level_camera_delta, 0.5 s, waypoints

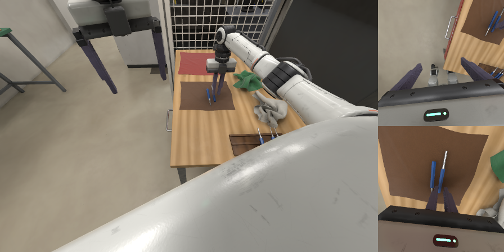R 149 454 552, 1 99 -13, 100 0 5, 18. L -139 214 308, 0 100 0, 90 0 44, 128. Base. Head -26 54. Camera 1361, 0 81 58, 100 0 0

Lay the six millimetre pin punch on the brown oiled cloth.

R546490398516500503504 L500500500
